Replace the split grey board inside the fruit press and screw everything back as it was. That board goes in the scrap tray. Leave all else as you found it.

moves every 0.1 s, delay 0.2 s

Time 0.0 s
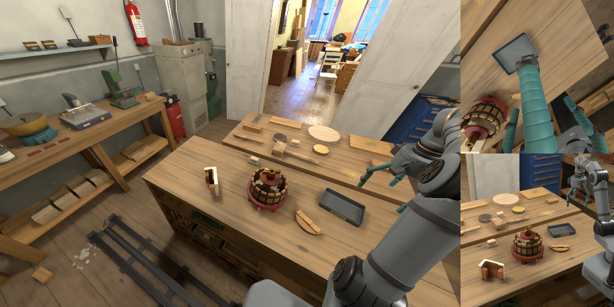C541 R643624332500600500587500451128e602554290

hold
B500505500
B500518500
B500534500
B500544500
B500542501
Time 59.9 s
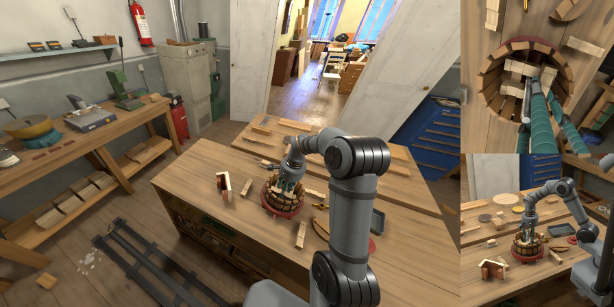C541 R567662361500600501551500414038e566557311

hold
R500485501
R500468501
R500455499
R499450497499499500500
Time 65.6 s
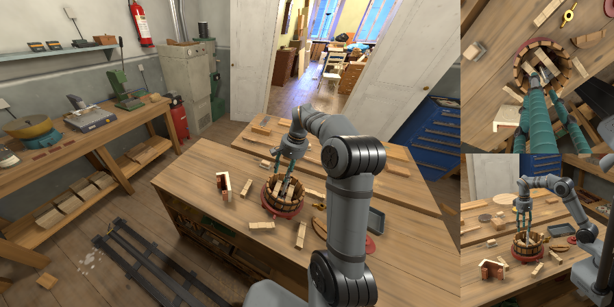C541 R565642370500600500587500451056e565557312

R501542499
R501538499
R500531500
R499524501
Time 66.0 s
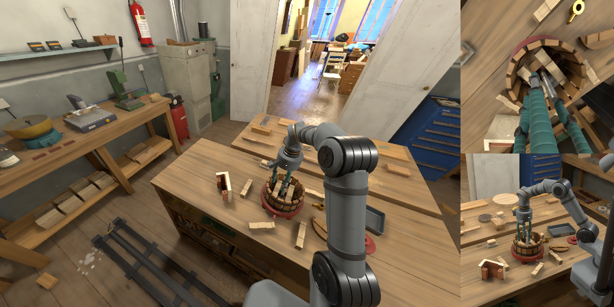C541 R565659370500600500587500451056e566561316

R499520501
R499517500
R500510500
R500503500
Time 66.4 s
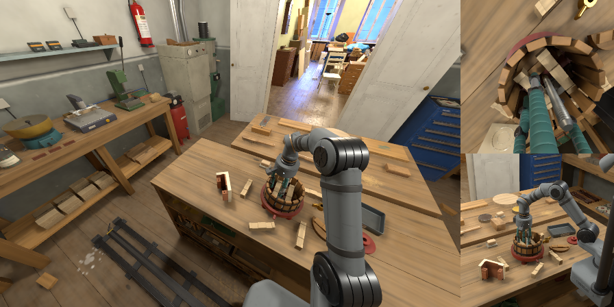C541 R564668370500600500587500451056e566564319

hold
R500500500500500500460
R500500500500500500460
R500500500500500500460
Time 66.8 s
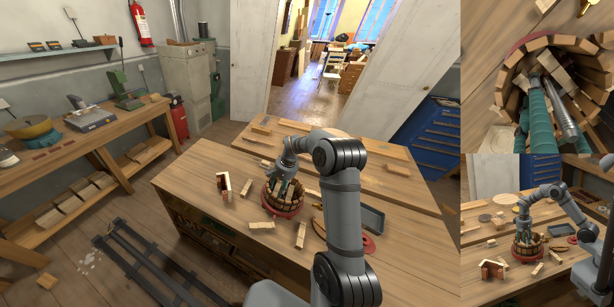C541 R564669370500600500587500451056e566564320

R500500500500500500460
R500500500500500500460
hold
hold
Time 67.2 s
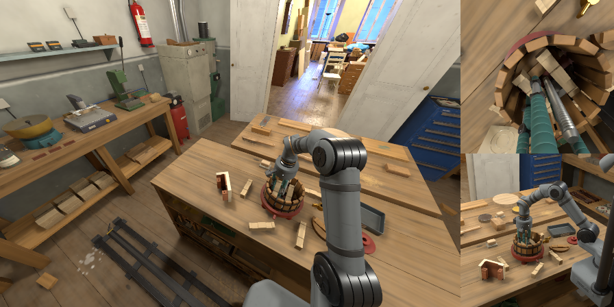C541 R564669370500600500587500451039e566564320

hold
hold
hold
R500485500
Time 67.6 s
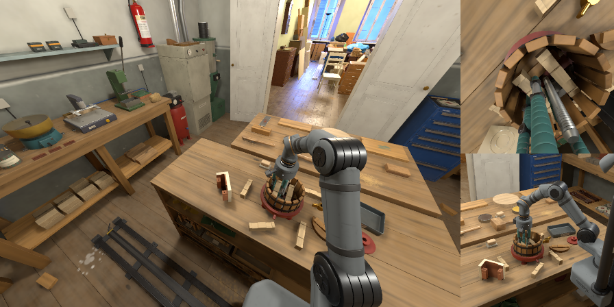C541 R564669370500600500587500451038e566564320

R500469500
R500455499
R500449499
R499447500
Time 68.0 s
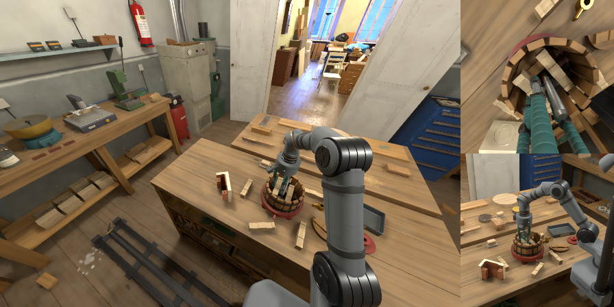C541 R565658370500600501587501451038e566560315

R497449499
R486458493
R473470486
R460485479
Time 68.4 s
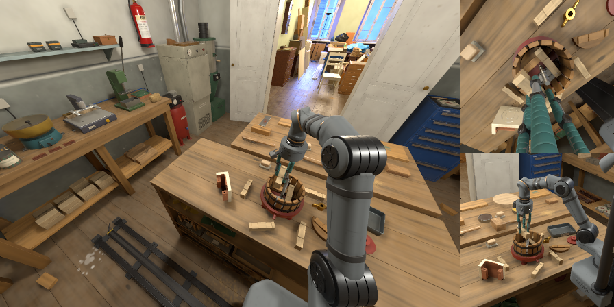C541 R562637369500600501587501451040e564556310

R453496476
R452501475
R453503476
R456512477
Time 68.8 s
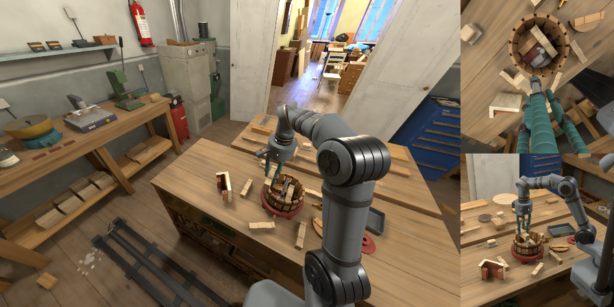C541 R547633361500600501587500451038e558552304

R461523480
R473536487
R485546493
R495552498
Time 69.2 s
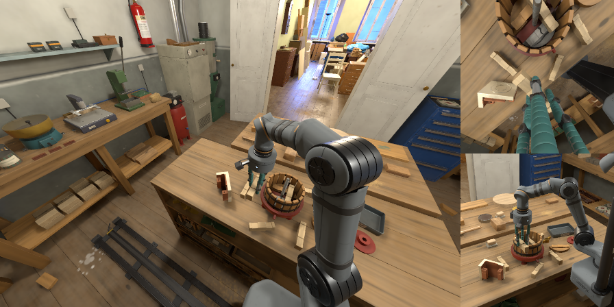C541 R529640352501600501587500451038e550550299

R499552500
R501552501
R501552501
R501548501
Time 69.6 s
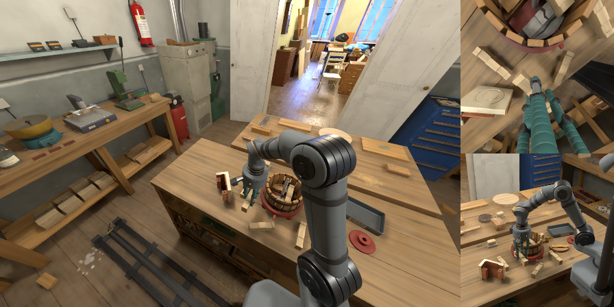C541 R526662351501600500587499451038e545554305

R501541501
R501529501
R501518500
R501509500
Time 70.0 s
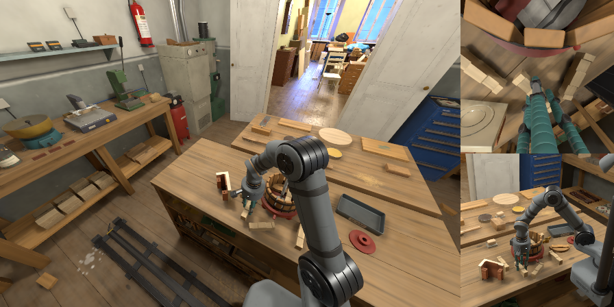C541 R526683351500600500587500451038e540563317

hold
hold
R500502500500500500518
hold
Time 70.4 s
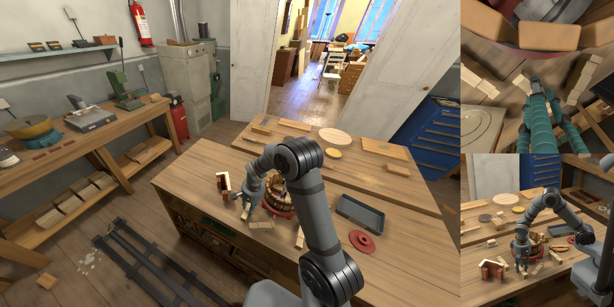C541 R526685351500600501587500451038e540564318

hold
hold
hold
hold
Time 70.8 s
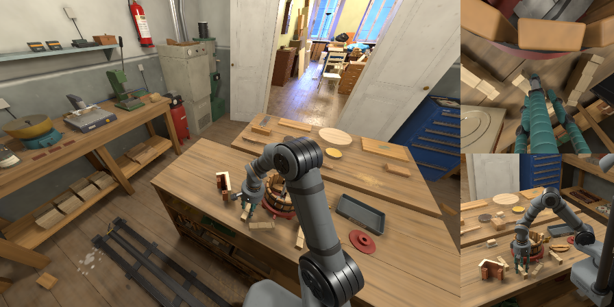C541 R526685351500600500587500451056e540564318

R501497500
R500485500
R500471500500498500500
R500458500500492500500
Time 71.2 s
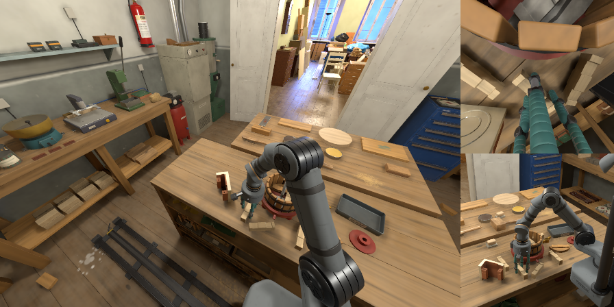C541 R526683351500600501587500451056e541563316

R501451500500486500500
R500448499500483499500
R501447499499482499500
R502448500499482499500
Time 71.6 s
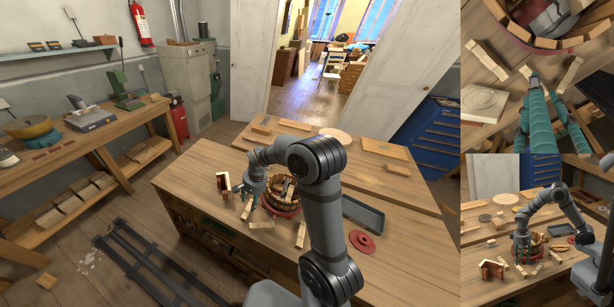C541 R526666351500600501593501464056e544556309

R507450502499483500500
R520457505499483500500
R534466509499482499500
R544481512500482499500
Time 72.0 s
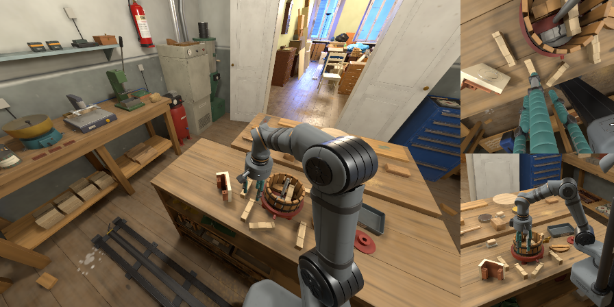C541 R530642352499600501600501492056e551550299

R549493514500483499500
R552499514499483499500
R552500515499483500500
R551500515500482500500
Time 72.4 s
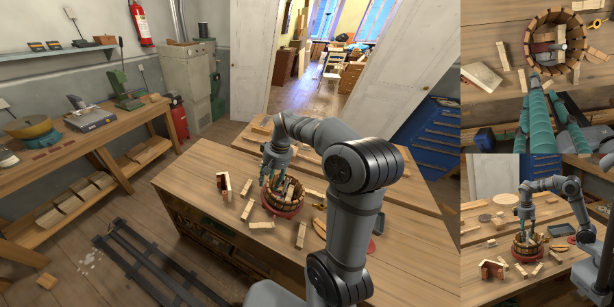C541 R550636357500600501598500519056e560551300

R550500514500482499500
R544500512500483499500
R535500509501484499500
R519500505501490499500
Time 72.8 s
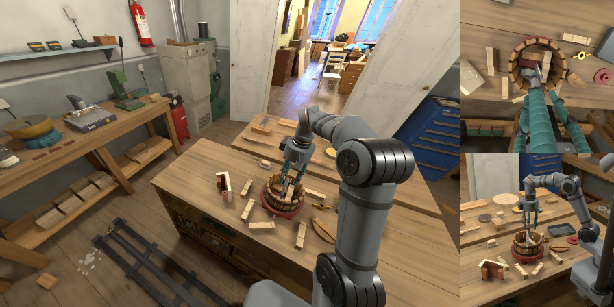C541 R571636363500600500590500543056e570554304

hold
hold
R499500501500500500500
hold
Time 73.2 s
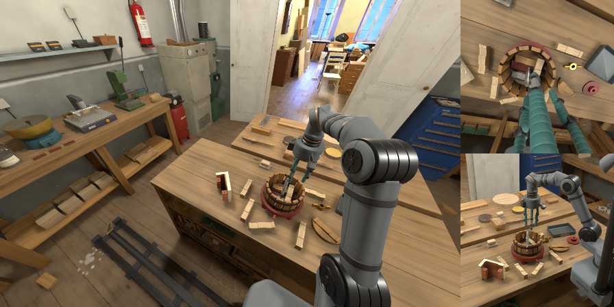C541 R576636364500600501586500551056e573555305

R501500500
hold
hold
R499512500
R499525500
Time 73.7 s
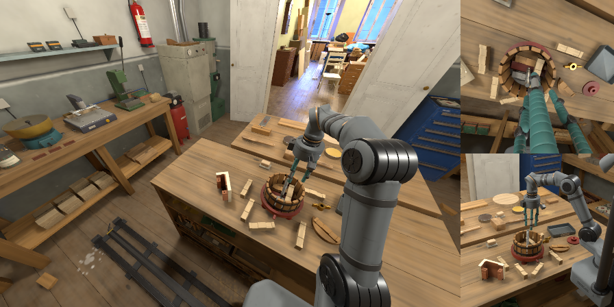C541 R576636364500600500586500551056e573555305

R499536500
R499541500500499500500
R498542500
R499539500
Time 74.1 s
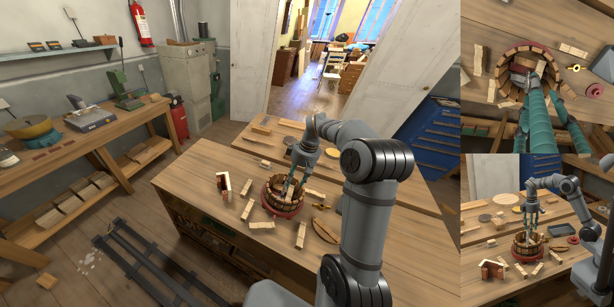C541 R576648364500600500586500551056e573557308

R500531500
R501524500
R501519499
R500517499
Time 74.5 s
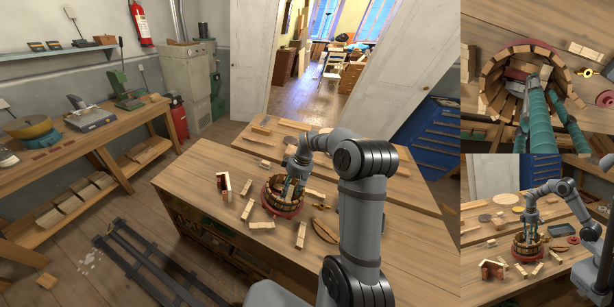C541 R575663364500600500586500552056e573561313

R500511500
hold
hold
R500499500500500500460
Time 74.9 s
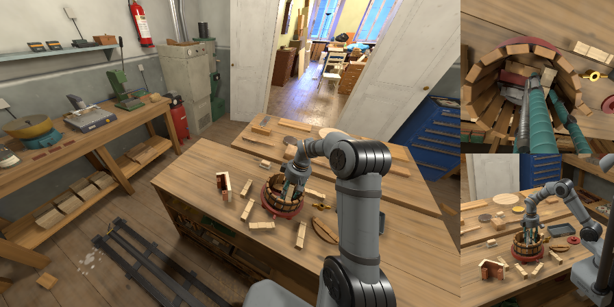C541 R576669364500600500586500552056e574562315

R500500500500500500460
R500500500500500500460
R500500500500500500460
R500499500500500500460
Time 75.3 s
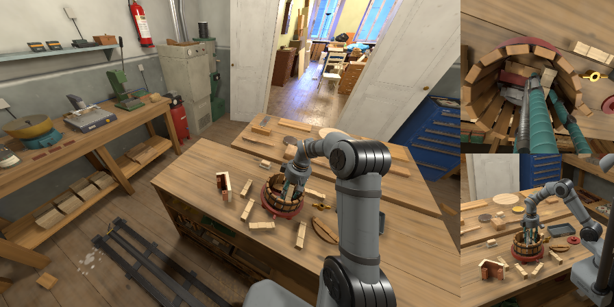C541 R576669364500600500586500552053e574562315

R500500500500500500490
R500500500500500500490
R500500500500500500490
hold
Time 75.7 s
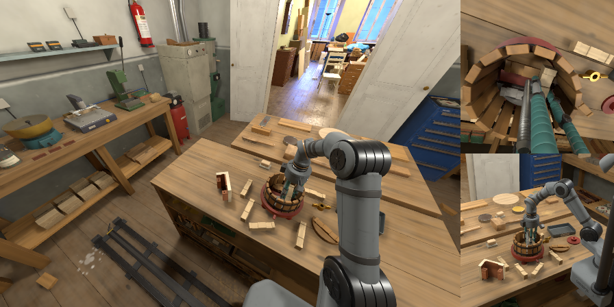C541 R576669364500600500586500552039e574562315

hold
hold
hold
R500484500
R500467500
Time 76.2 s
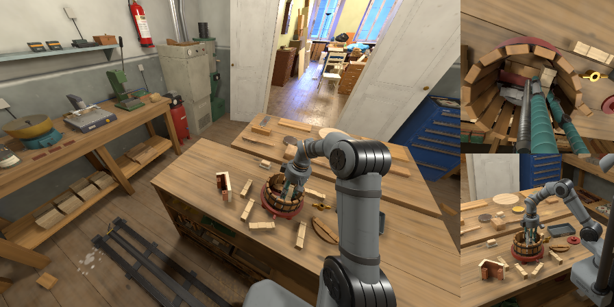C541 R576669364500600500586500552038e574562315

R500454499
R500448499
R500445500500501500500
R502447497499502500500
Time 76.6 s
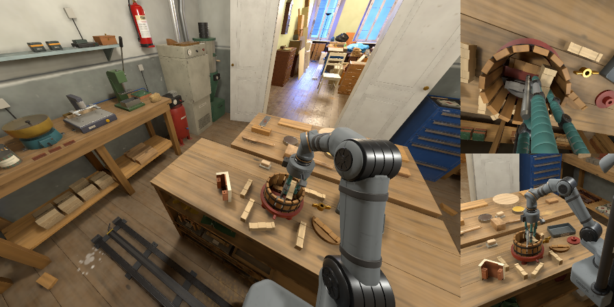C541 R576657364500600501586500552038e573558310

R511460485499504500500
R521474471499506500500
R530488460500507500500
R534496456500507500500
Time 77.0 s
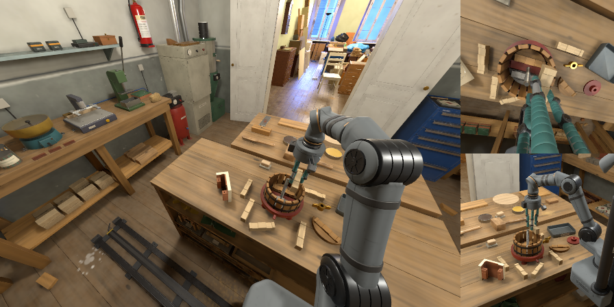C541 R579635359500600501588500548038e575552298

R534500455499507500500e518492462
R533501456498507500500e517494464
R533501456499507500500
R533500456499507500500
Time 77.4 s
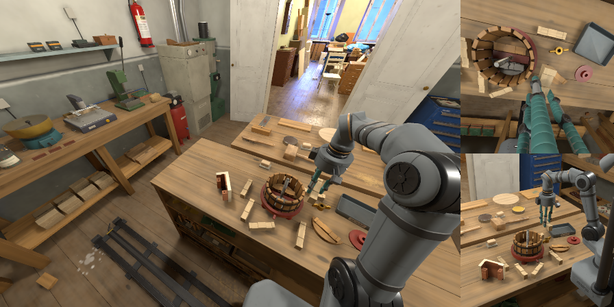C541 R592633341500600501592499539038e582547281

R533500456499507500500
R534500456499506500500
R534501456499506500500
R533504456499507500500
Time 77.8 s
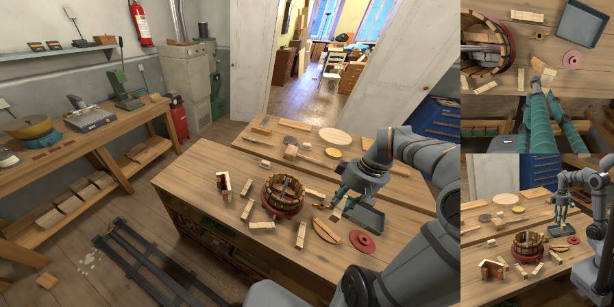C541 R606633322500600501596500529038e586545266

R532512458499507499500
R530521461499507499500
R525532467499507500500
R520541474499507500500
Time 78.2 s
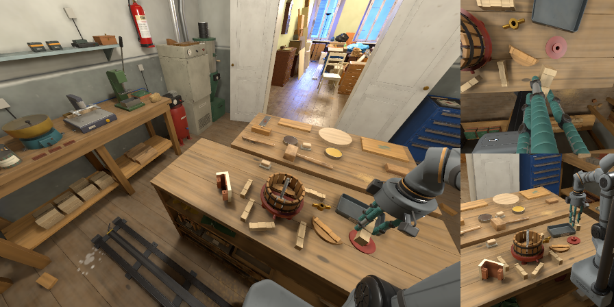C541 R620637303500600501598500520038e589545256

R513548484499506499500
R507551492500506499500
R503553498500507499500
R501553500501507499500
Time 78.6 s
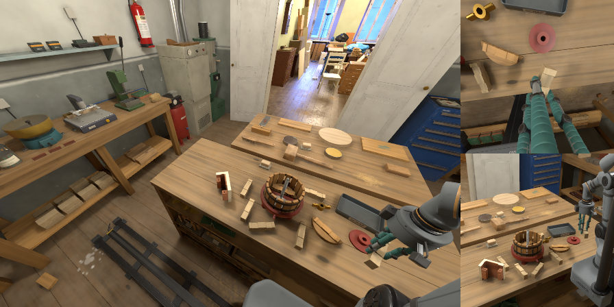C541 R627656293499600500599501510038e597546261

R500550502501504499500
R499543501500502500500
R499531501500501500500
R499519501
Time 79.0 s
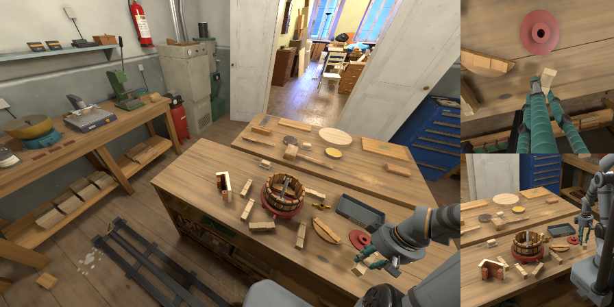C541 R628675293500600500600500502038e607550271

R499509501
hold
hold
R500502501501500500518
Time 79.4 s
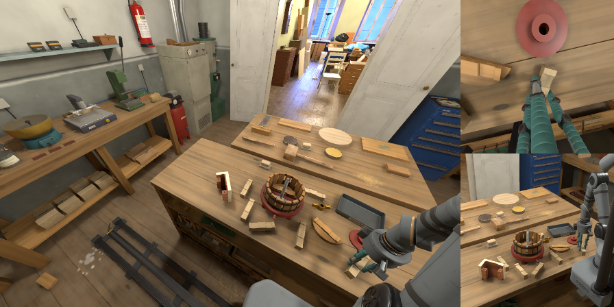C541 R628685293500600500600500501038e613555279

hold
hold
hold
hold
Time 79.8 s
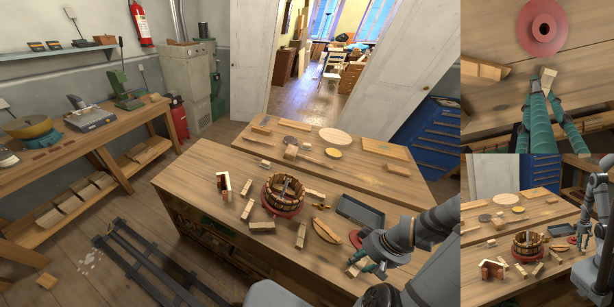C541 R627685293500600501600500501050e613556278

hold
R501497500
R500485500
R500471500500501500500
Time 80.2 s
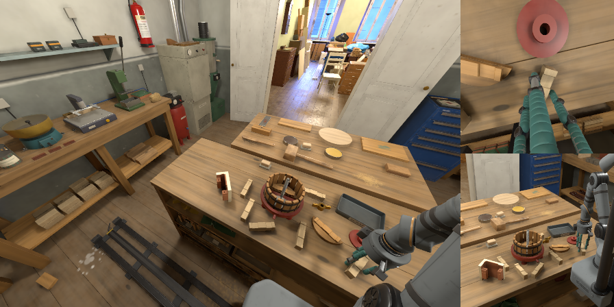C541 R627685293500600501600500501056e613555278

R500458500500505500500
R500450500499510500500
R498447501499513500500
R496448503500513501500
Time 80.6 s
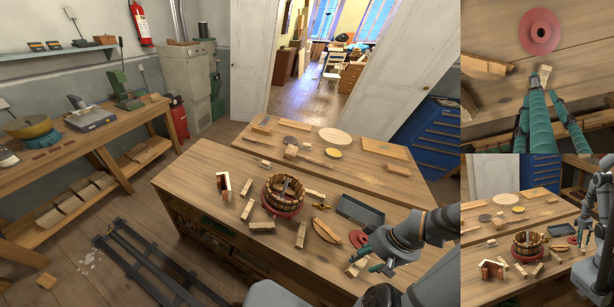C541 R628671293500600501600500496056e601548267

R492450508500513501500
R486453515499513501500
R478460524499513500500
R472469531499513500500
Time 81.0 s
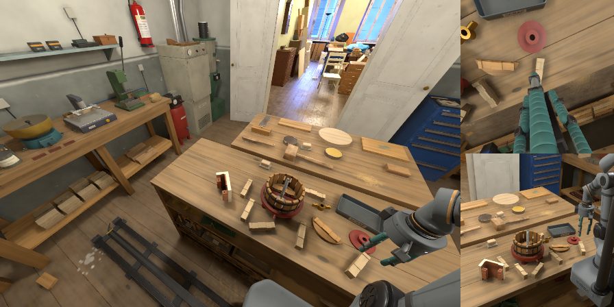C541 R625649296500600501597500477056e589545258

R467480536500513501500
R465488539500513501500
R464495539500513501500
R464499540500512501500
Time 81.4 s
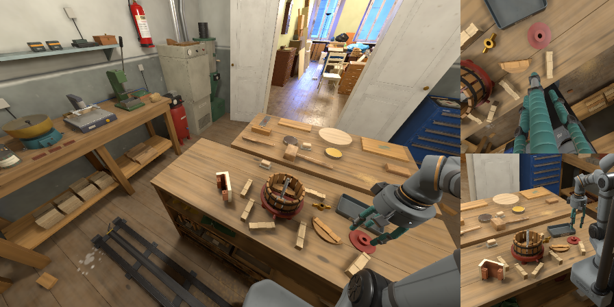C541 R613637309500600501591500459056e582545263

R463500540500512501500
R464500540501512500500
R464500540501513500500
R464500539501513500500
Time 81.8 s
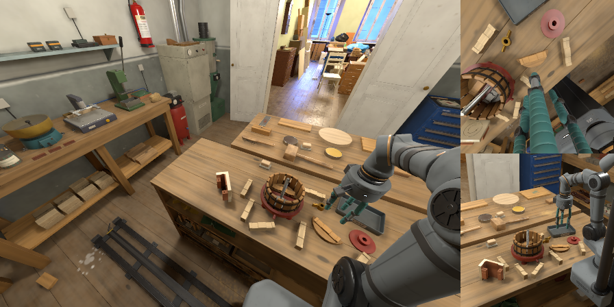C541 R598636326500600499582500443056e577545275

R465500539501512501500
R465499539501512501500
R465499539501513500500
R465500538501513500500
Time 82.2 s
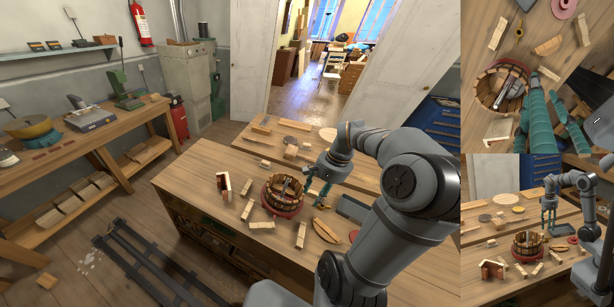C541 R583636343500600500570500428056e571547289

R468500534501512500500
R475500527501511500500
R487500515501507500500
hold
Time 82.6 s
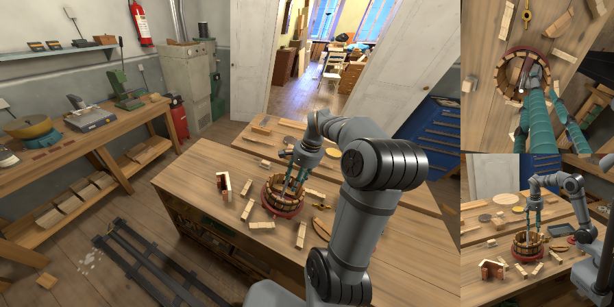C541 R570636357500600499557499418056e566550300

R501500500
hold
R500502500
R500512501
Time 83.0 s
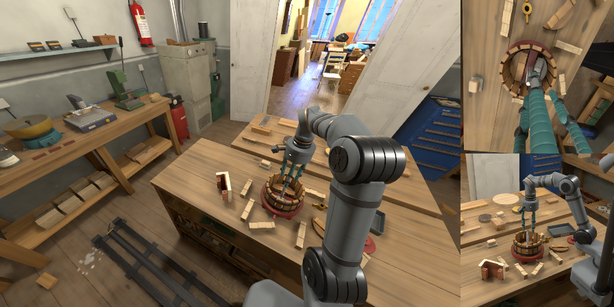C541 R567636361500600500551500414056e563552303

R501525501
R501538501
R500545501
R500547501501500501500
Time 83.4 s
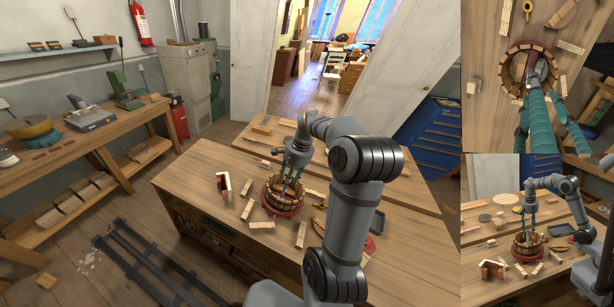C541 R567644361500600500552500414056e564553306

R500545501
R501538501
R500530500
R499524500
